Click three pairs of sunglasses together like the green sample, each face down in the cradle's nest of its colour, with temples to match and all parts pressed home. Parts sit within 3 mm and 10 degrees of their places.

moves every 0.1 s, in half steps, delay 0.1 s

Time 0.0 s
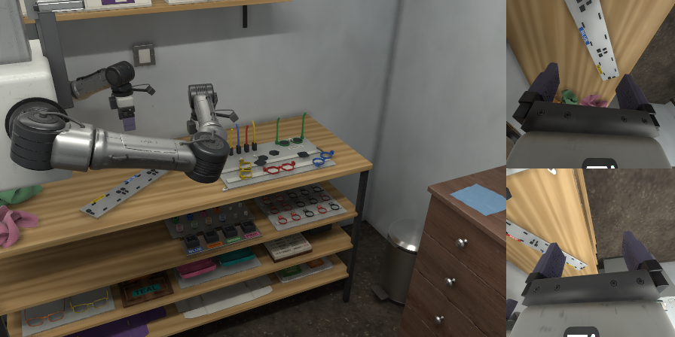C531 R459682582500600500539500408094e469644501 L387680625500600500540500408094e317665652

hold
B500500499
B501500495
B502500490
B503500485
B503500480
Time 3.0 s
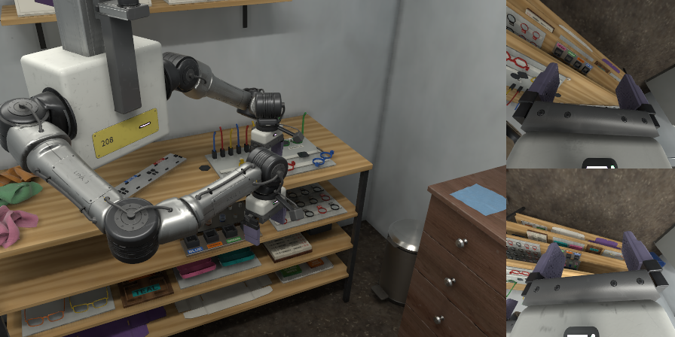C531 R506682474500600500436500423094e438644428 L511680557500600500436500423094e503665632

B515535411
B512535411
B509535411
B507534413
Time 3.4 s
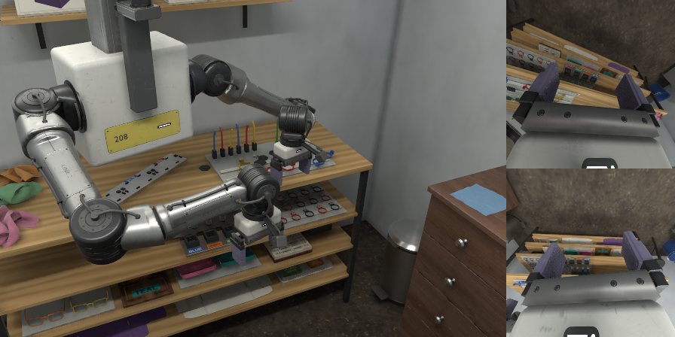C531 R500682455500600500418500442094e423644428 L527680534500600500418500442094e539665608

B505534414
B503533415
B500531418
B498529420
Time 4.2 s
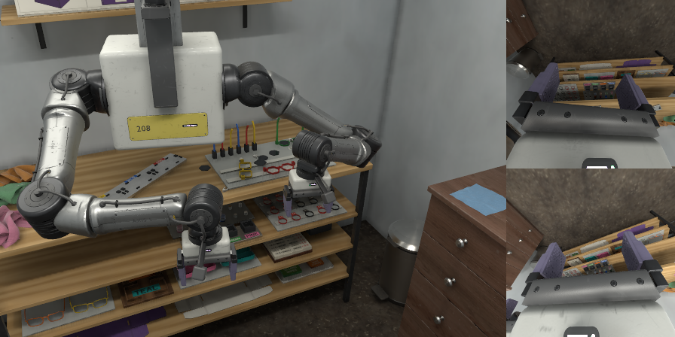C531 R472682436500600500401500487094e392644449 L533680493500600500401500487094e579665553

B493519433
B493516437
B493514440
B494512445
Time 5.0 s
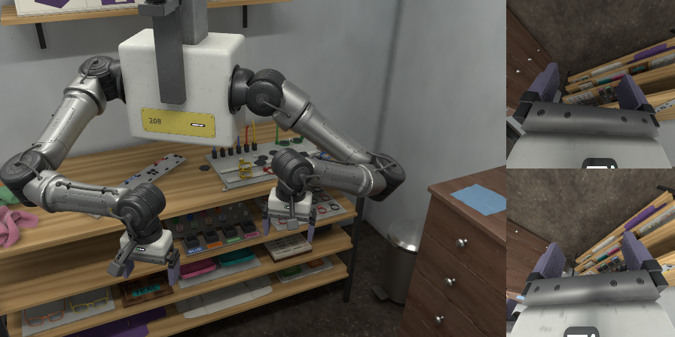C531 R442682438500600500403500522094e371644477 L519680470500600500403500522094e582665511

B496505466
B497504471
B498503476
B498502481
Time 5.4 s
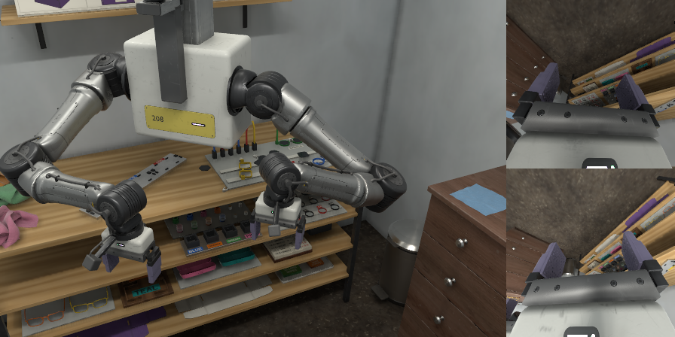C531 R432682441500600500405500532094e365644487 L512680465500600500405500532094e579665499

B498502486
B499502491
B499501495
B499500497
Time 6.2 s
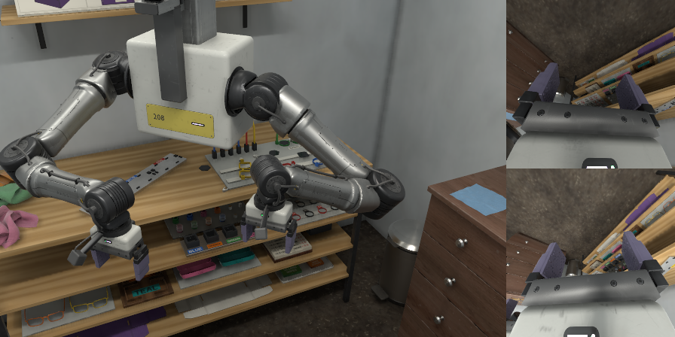C531 R426682443500600500408500538094e362644493 L507680463500600500408500538094e576665492

B496503474
B495504469
B495505464
B494505460
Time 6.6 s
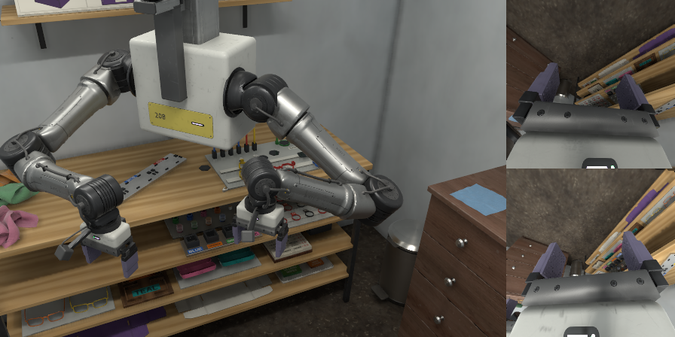C531 R419682446500600500411500545094e359644501 L501680460500600500411500545094e573665484

B492506456
B491507451
B489507447
B488508443
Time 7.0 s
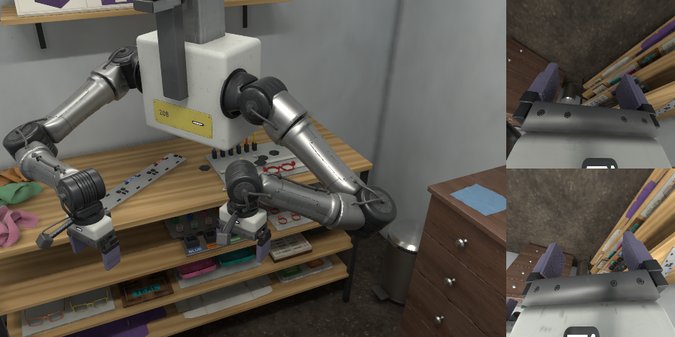C531 R408682454500600500417500556094e356644516 L491680457500600500417500556094e565665472

B486509439
B483508435
B481508432
B480509429
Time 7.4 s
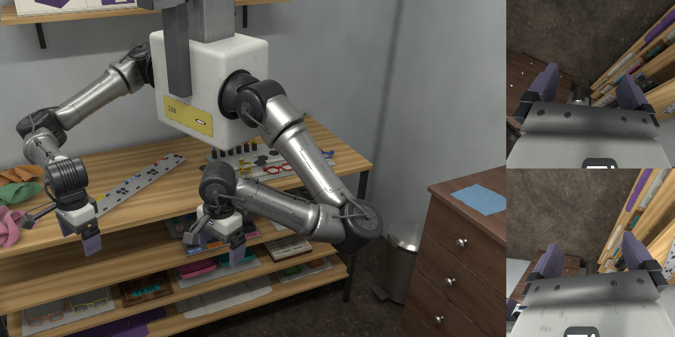C531 R396682467500600500428500570094e355644538 L478679456500600500428500570094e553665458

B478508426
B475507423
B472507421
B470505419
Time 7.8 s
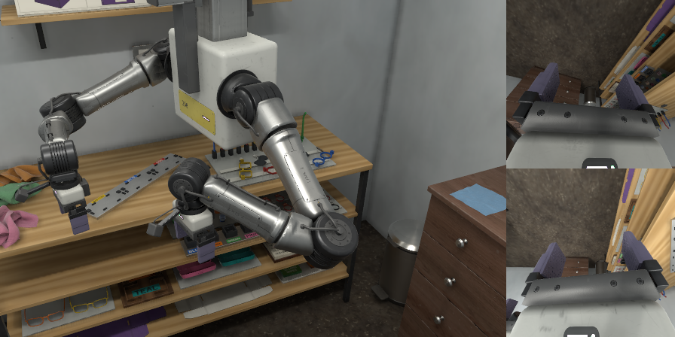C531 R385682489500600500445500583094e360644567 L463680460500600500445500583094e537665446

B468503416
B467502415
B466500414
B465498412
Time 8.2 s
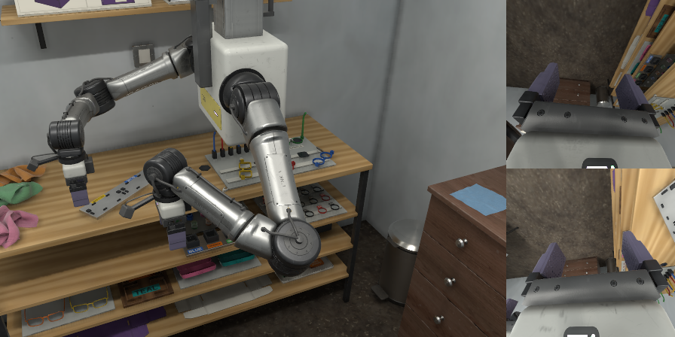C531 R380682520500600500467500594094e375644601 L448680472500600500467500594094e517665440

B464495410
B463492410
B464490411
B465488411
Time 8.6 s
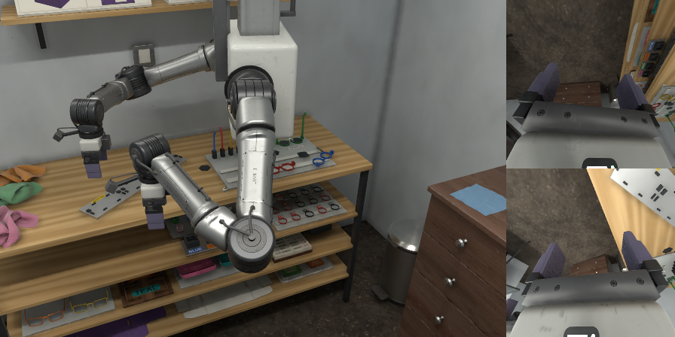C531 R383682556500600500492500600094e399644636 L437680493500600500492500600094e495665444

B466486411
B467484411
B469482412
B471480413
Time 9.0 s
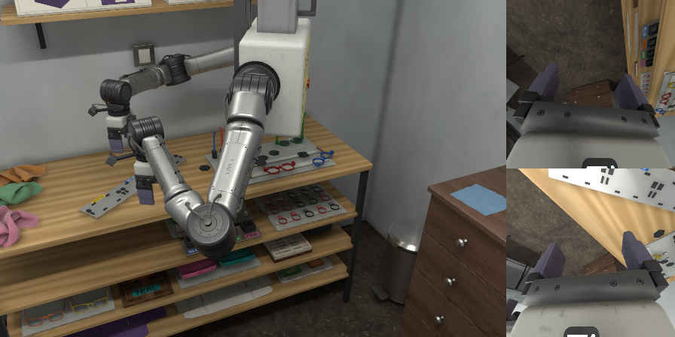C531 R394682594500600500518500598094e431644667 L430680519500600500518500598094e473665457

B474479415
B476479416
B479479418
B481479421
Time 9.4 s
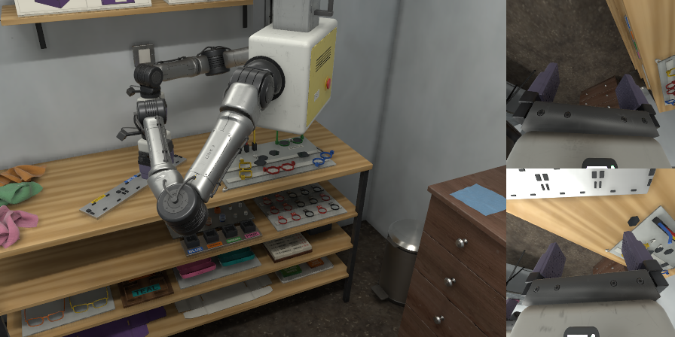C531 R413682631500600500543500591094e466644692 L428680549500600500542500591094e455665478

B484479423
B486479425
B488481428
B490482432
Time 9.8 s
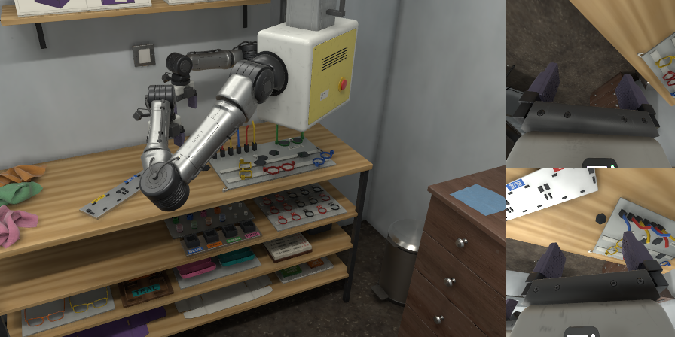C531 R434682661500600500562500579094e500644709 L431680578500600500562500579094e440665503

B492483436
B494484439
B495486442
B496488447
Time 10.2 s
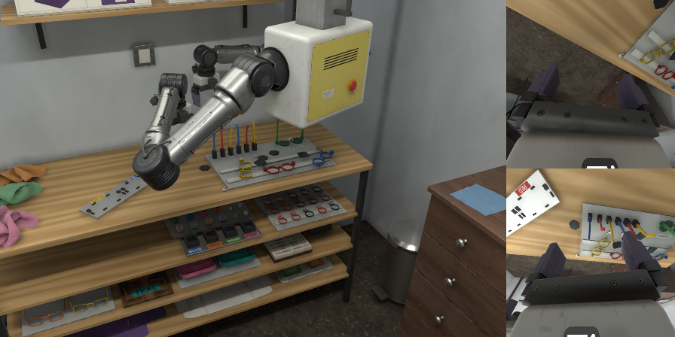C531 R456682684500600500576500565094e529644718 L436680603500600500576500565094e431665527

B497489451
B498490455
B498491459
B499493465
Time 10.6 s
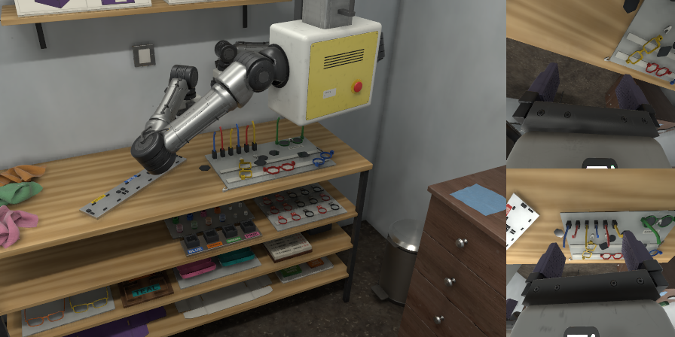C531 R473682699500600500585500553094e551644721 L442680621500600500585500553094e426665548

B500494469
B500495474
B499496478
B499497484
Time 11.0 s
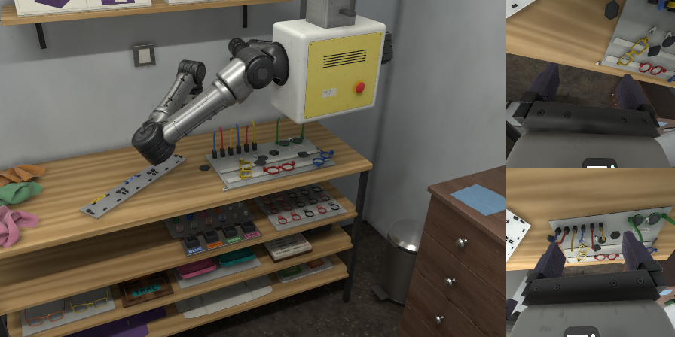C531 R485682707500600500589500545094e565644722 L446680633500600500589500545094e424665561

B500498489
B500499494
hold
hold
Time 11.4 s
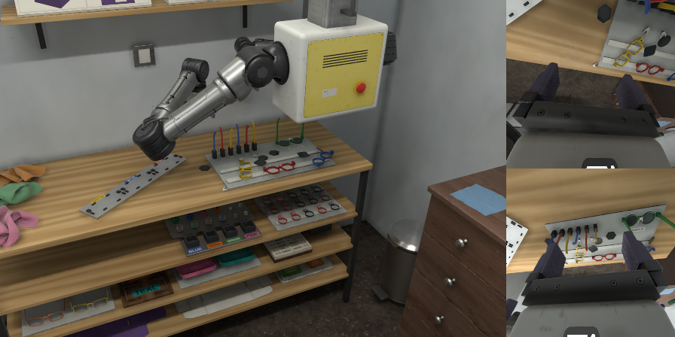C531 R489682710500600500591500542094e570644722 L449680637500600500591500542094e423665566

hold
hold
hold
hold
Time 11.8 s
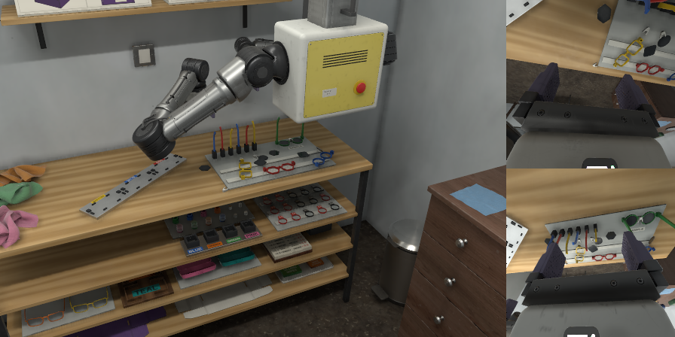C531 R489682710500600500591500542094e570644722 L449680637500600500591500542094e423665566

R500496500 L500496500
R500484500e500484500 L500484500e500484500
R500466500e500466500 L500466500e500466500
R500454500e500454500 L500454500e500454500
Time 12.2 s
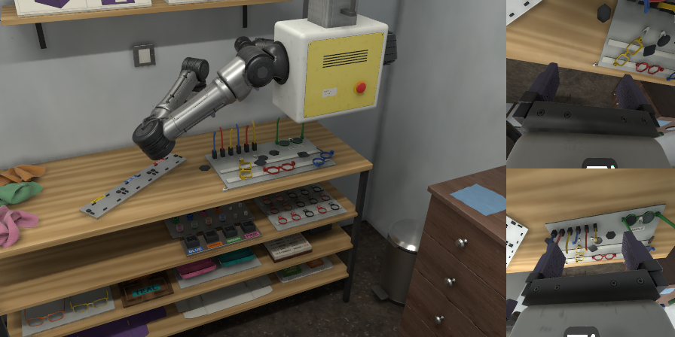C531 R490680710500600500591500542094e570642722 L449678637500600500591500542094e423664566

R500452500e500454500 L499452502e499454502
R500458500e500456500 L500458500e500456500
R500470500e500466500 L500470500e502466496
hold
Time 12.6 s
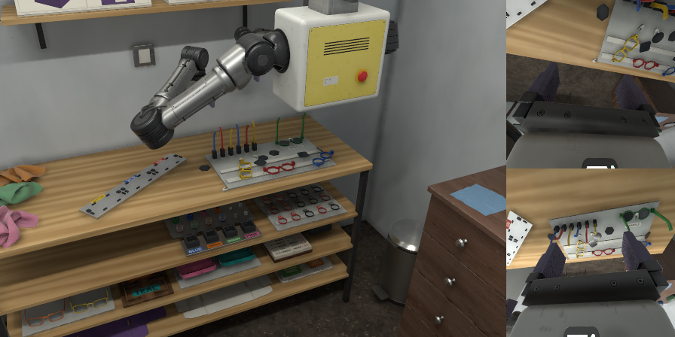C531 R489671710500600500591500542094e570633722 L449668637500600500591500542094e423654566

hold
hold
hold
hold
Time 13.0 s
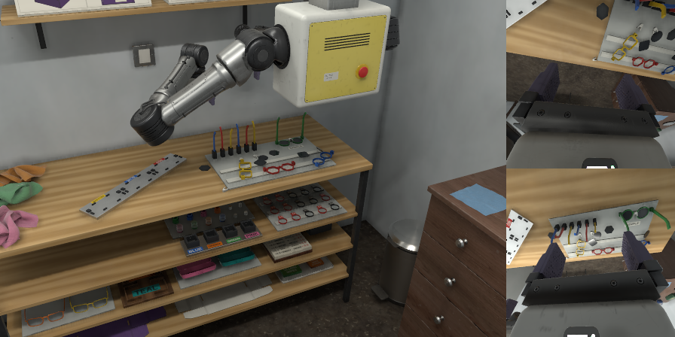C531 R490669709500600500591500542094e570631722 L449667637500600500591500542094e423652566

R517498501500502500500 L503504503500500500462e497494501
R539500501500504500500 L508512508e494490504
R570500504500508500500 L512522512e491488507
R594500504500510500500 L517530516e490490513
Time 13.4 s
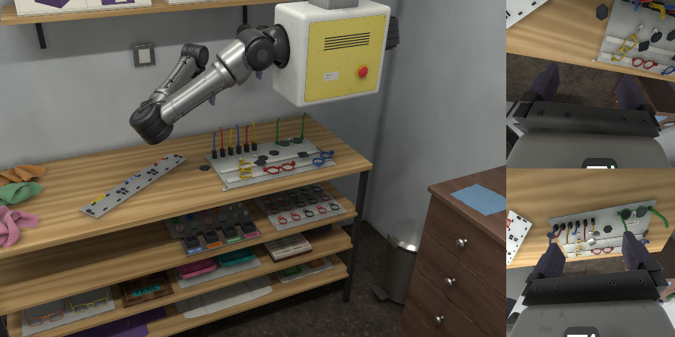C531 R493669710500600500591500541094e573631723 L449668638500600500591500542094e422651566

R614500504500512500500 L523538523e489494519
R621500502498514499500 L527546529500502500500e492498529
R625500504498514499500 L530552532e494504534
R625500504500514500500 L532554531e498510536
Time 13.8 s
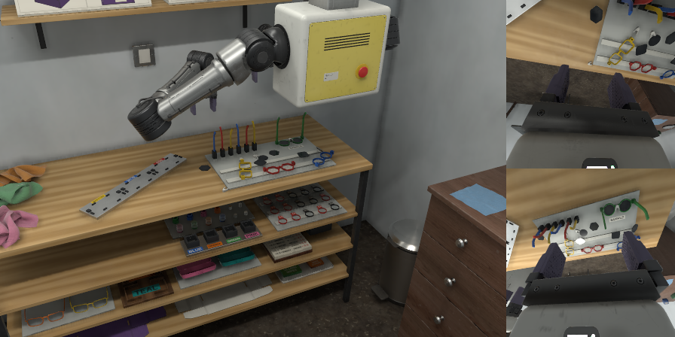C531 R515669711499600500595501533094e595634728 L453676642500600500591500541060e420650570

R625500504501514498500 L539552530e505522539
R625498504499514497500 L545548528
R625500504498514499500 L552544527e525546539
R625500504498514499500 L558540523500502500500e520536544
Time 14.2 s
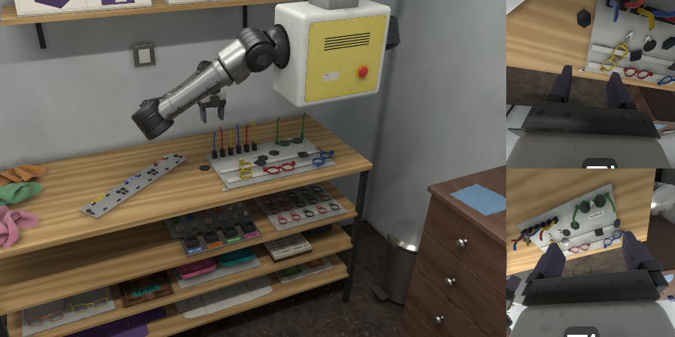C531 R541669711500600500597500523094e621633727 L461687649500600500591500541056e422655579

R623500503500512500500 L562534518e522536544
R622498505500512500500 L565528517e530542541
R618500503499512497500 L568524514e527532544
R616500504499514497500 L571520513e523526547
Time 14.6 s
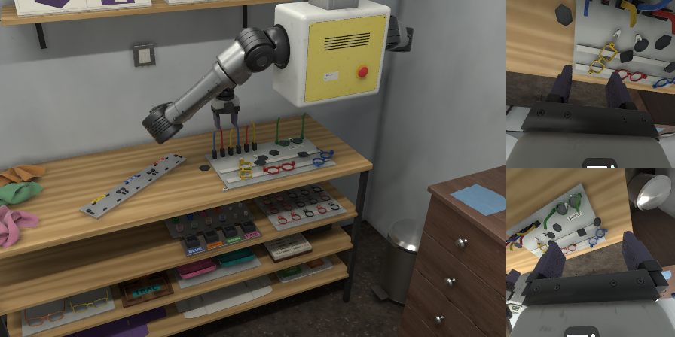C531 R567669712499600500599501514094e649629719 L474694653500600500591501540056e427663588

R614500504500514500500 L567516512e519520552
R620500504500514500500 L570514509e523522552
R625500504500512500500 L574514506e522516555
R622498505500512500500 L574512506e521510562
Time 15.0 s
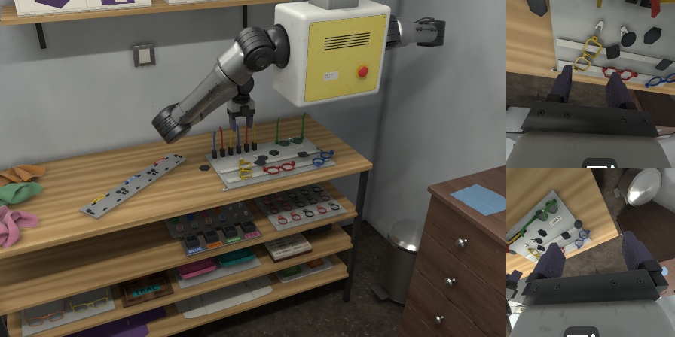C531 R592669713500600500600500504094e673618703 L489698655500600500591500540056e432668599

R621498502500514500500 L569510506e523510562
R623500503500514500500 L569510506e528512560
R625500504501514498500 L567512505e532510557
R622500505501514498500 L565510506e530506557
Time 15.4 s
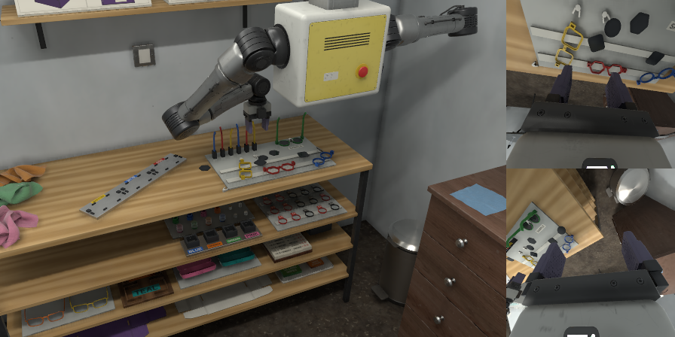C531 R618668714499600500600501494094e690601681 L504701657500600500591501540056e438671612

R616500504500512500500 L554508506e526502551
R605498504500512500500 L542506503e523504538
R580498502498510499500 L530504502e516502524
R552500501 L519502502e509498519
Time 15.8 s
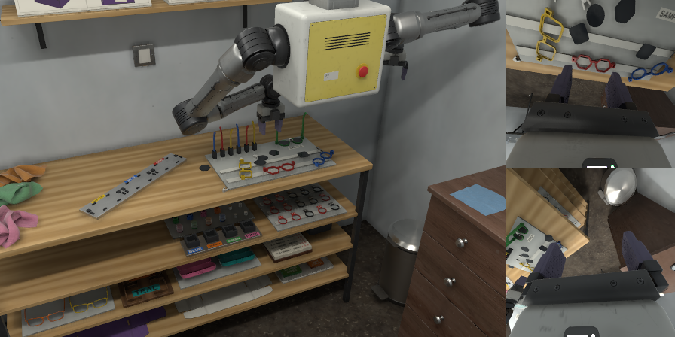C531 R642668715500600500599500485094e695588663 L516703658500600500591500540056e444672622

R523500501500502500500 L510502502e503498512
R508500501
R500500500
hold
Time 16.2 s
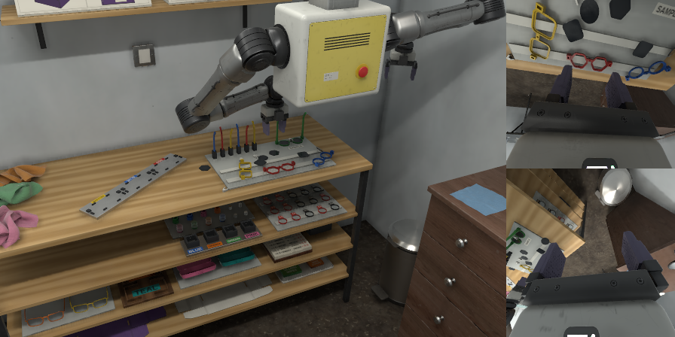C531 R649668715500600500598500482094e696585659 L518703658500600500591500540056e445671625

hold
hold
L506502501500504500496
L516508503502510501500
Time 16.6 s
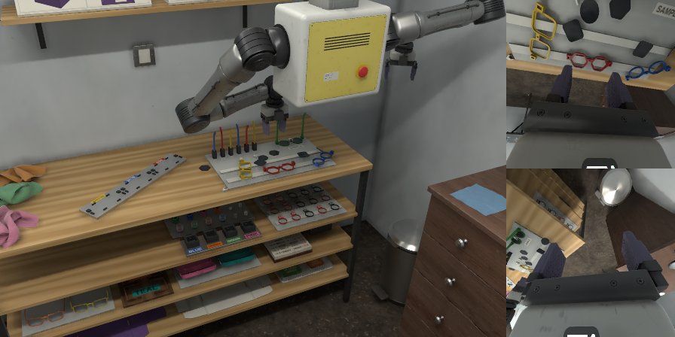C531 R649668715500600500598500482094e696585659 L518703658500600500592500540056e445671625

L533516505502520501500
L548522510501528498500
L561528511500534500500
L569532512500540500500
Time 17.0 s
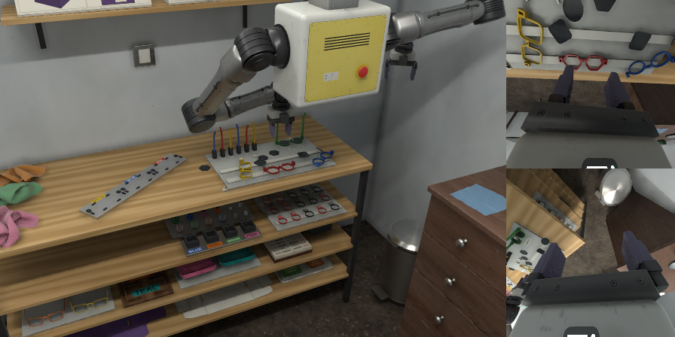C531 R649668715500600500598500482094e696585659 L526707660500600500597500525052e450673629

L573534512500542500500
L571534513500542500500
L571532513501542498500e557500544
L572532514501542498500e560496543
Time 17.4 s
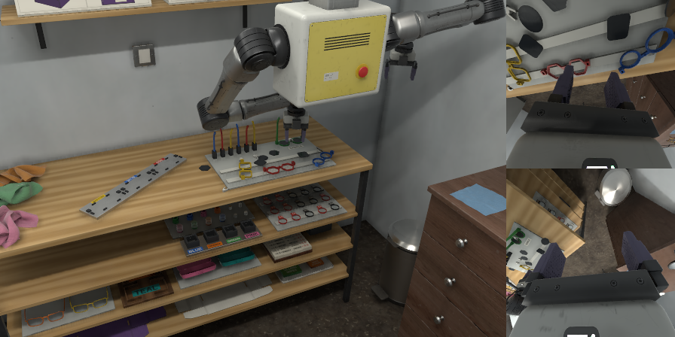C531 R649668715500600500598500482094e696585659 L541714662500600500600500495052e462675638

L572534514500542500500e563498540
L573534512500542500500e566498535
L571534511500542500500e565496530
L567532512500540500500e564494528
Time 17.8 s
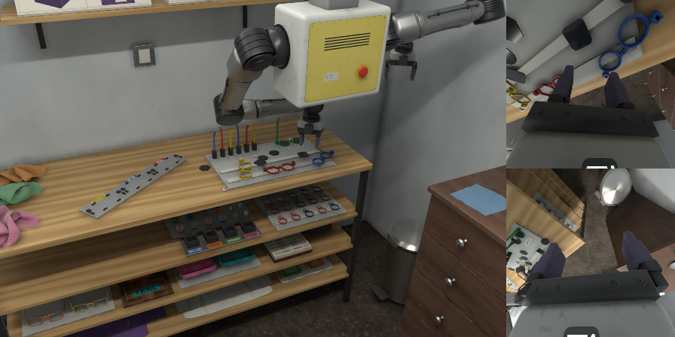C531 R649668715500600500598500482094e696585659 L557722665500600500593500464052e475674647

L559532510500534500500
L549530508501528498500
L533524505501518498500
L516518503500510500500
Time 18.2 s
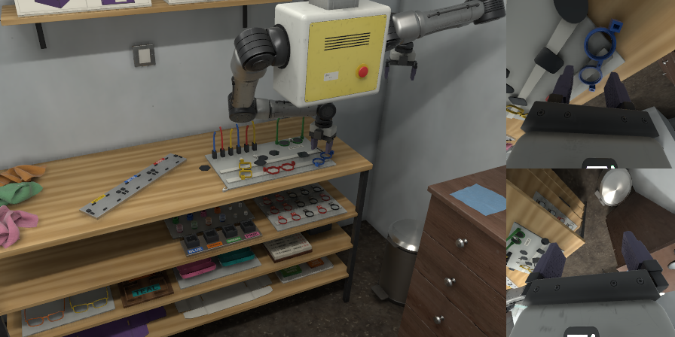C531 R649668715500600500598500482094e696585659 L568728667500600501582500443052e487674651

L506508501500504500500
hold
hold
hold
hold
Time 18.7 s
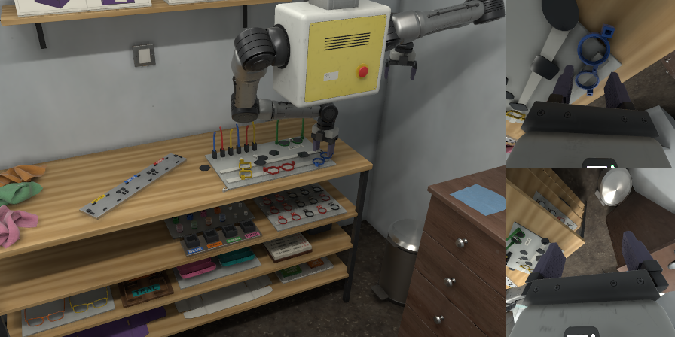C531 R649668715500600500598500482094e696585659 L570730667500600501581500441052e490674651

L498510499
L498520499
L498528499
L500530500
L500528500
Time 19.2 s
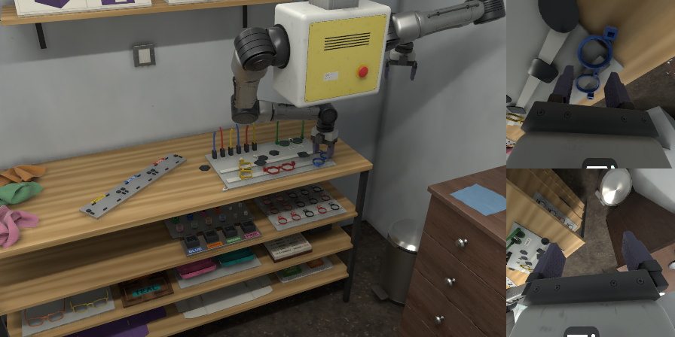C531 R649668715500600500598500482094e696585659 L569733667500600501581500441052e490675650

L500520500
L500512500
L500504500
hold
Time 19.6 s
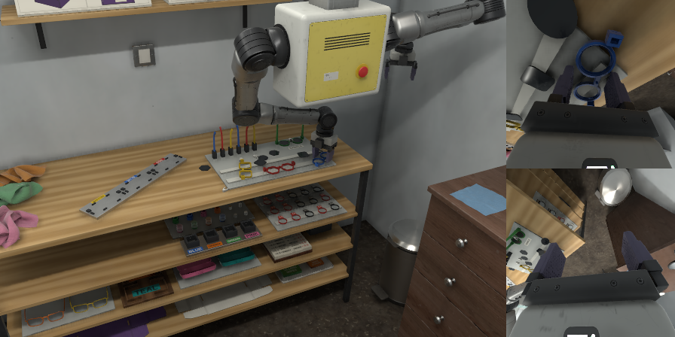C531 R649668715500600500598500482094e696585659 L569738667500600501581500441052e491676649

hold
L500500500500500500495
hold
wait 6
L500500500500500500495
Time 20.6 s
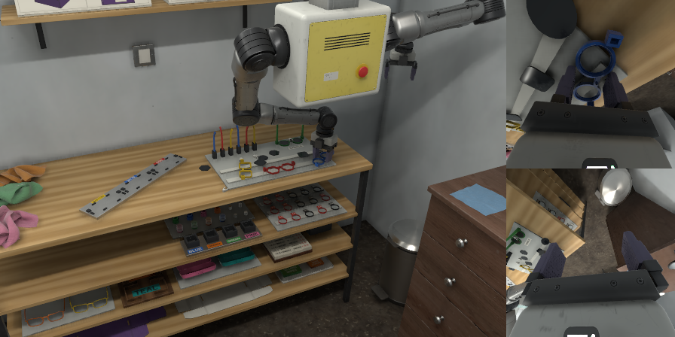C531 R649668715500600500598500482094e696585659 L569738667500600501581500441047e491676649

hold
L500500500500500500495
hold
hold
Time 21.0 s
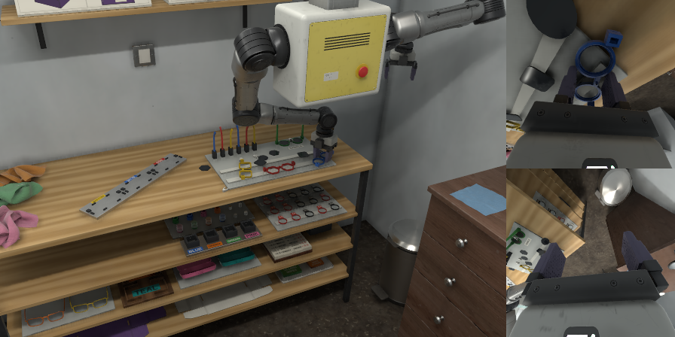C531 R649668715500600500598500482094e696585659 L569738667500600501581500441041e491676649

hold
L500500500500500500495
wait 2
L500492500
L498482499
L486468496
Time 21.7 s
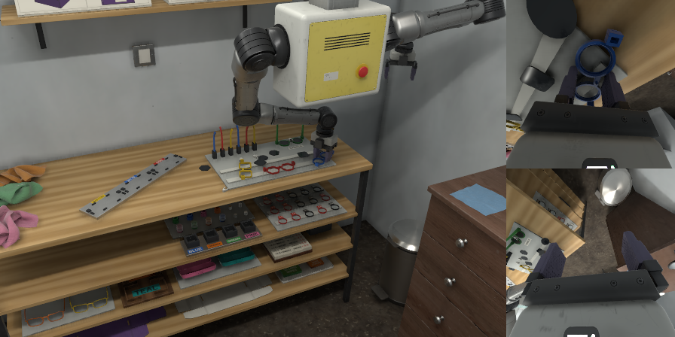C531 R649668715500600500598500482094e696585659 L569737667500600501581500441041e491676649

L468460493e462486512
L440464487
L415472481499500502500
L392486473
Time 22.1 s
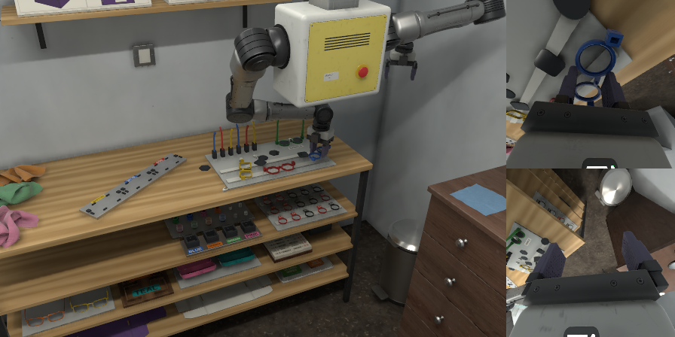C531 R649668715500600500598500482094e696585659 L563730666500600501581500441041e483673650

L380496470501498503500
L376502470e385474459
L376500468502498501500e385466453
L376500470502498501500e389462445
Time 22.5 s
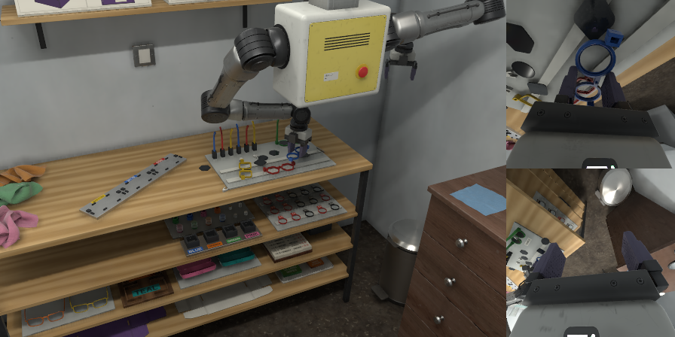C531 R649668715500600500598500482094e696585659 L539728660499600501581501442041e460670643

L375502468e394460439
L376502470501498503500e399454432
L376500470e405448426
L376500470e412442422
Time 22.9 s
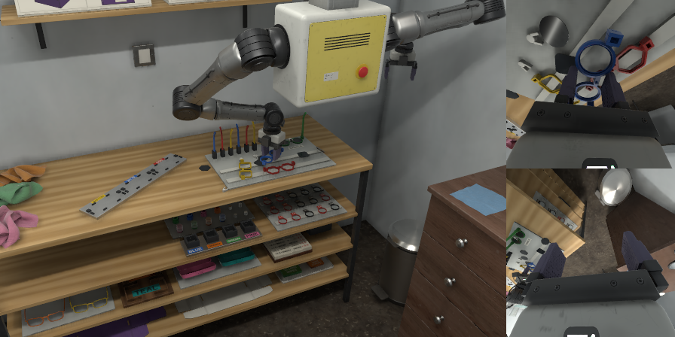C531 R649668715500600500598500482094e696585659 L513728653499600503582503443041e437661630

L376500470502498501500e420438418
L376502470e428436414
L376502468502498501500e440434413
L376500468501498503500e448434414
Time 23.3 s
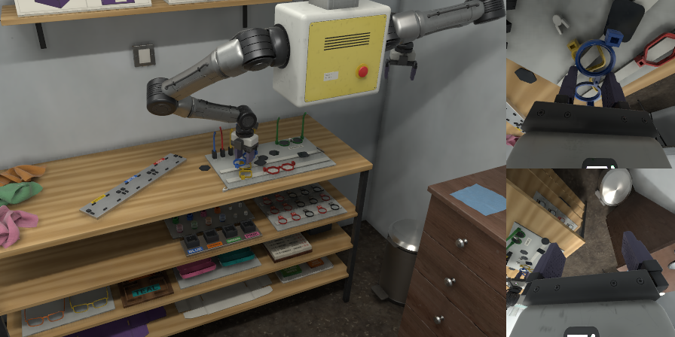C531 R649668715500600500598500482094e696585659 L486728647498600504583504444041e420648613

L376500470e457434418
L376500470502498501500e467438416
L377500471502498501500e475440422
L376500468e481442429
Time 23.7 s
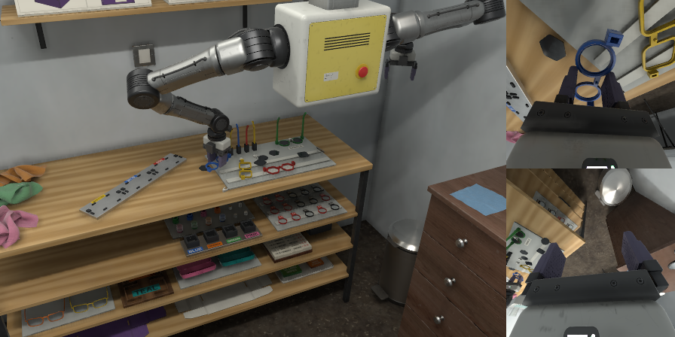C531 R649668715500600500598500482094e696585659 L460728640497600505583505445041e411635595

L376500470501498503500
L376500470503498503500
L376500470
L376500470502498501500
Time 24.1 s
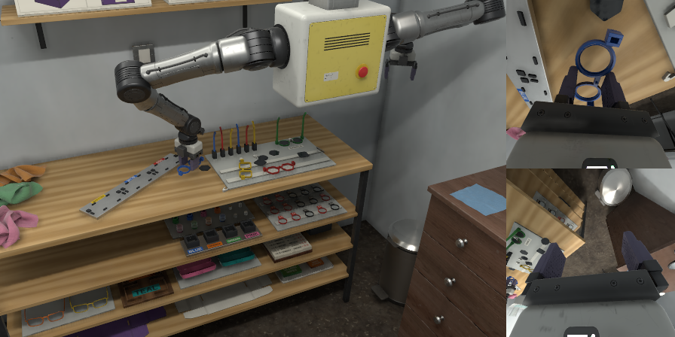C531 R649668715500600500598500482094e696585659 L434728633496600506584507446041e408624581

L377500471502498501500
L384500471
L394500474502498501500
L407506477
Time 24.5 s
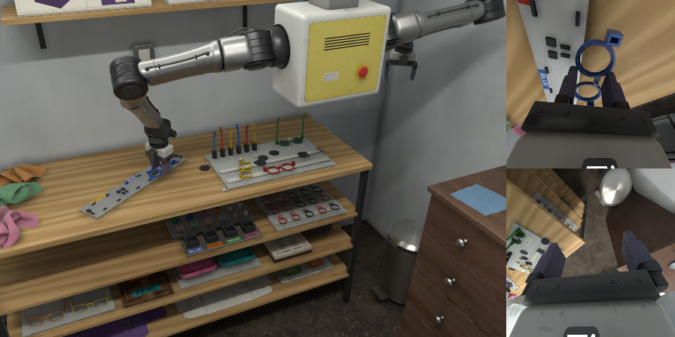C531 R649668715500600500598500482094e696585659 L409729627496600507584507447041e408618573

L423512482501500503500e499498508
L446520488
L468522493
L486522496500500500500
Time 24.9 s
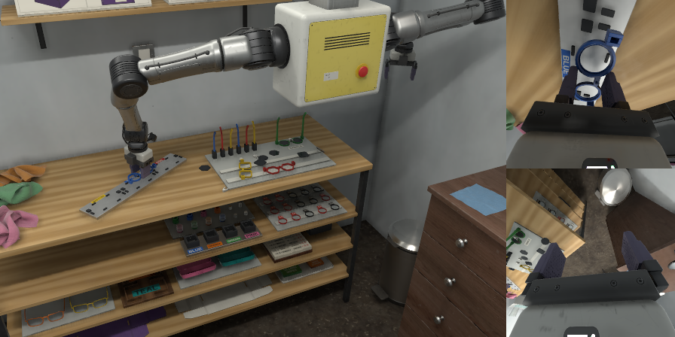C531 R649668715500600500598500482094e696585659 L392731623495600508585509448041e408618574

L496516498
hold
hold
L500500500
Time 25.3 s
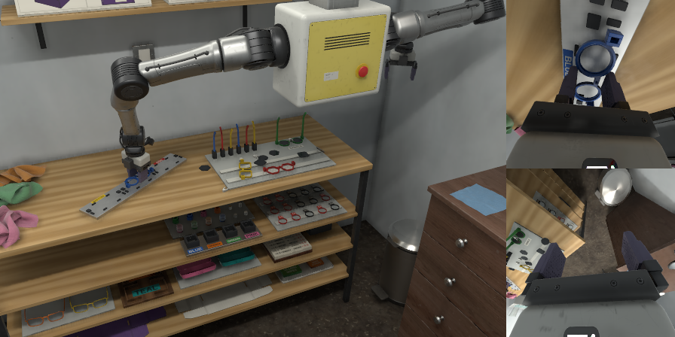C531 R649668715500600500598500482094e696585659 L390734623495600508585509448041e408620576

hold
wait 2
L500506500
L499512502
L499514502
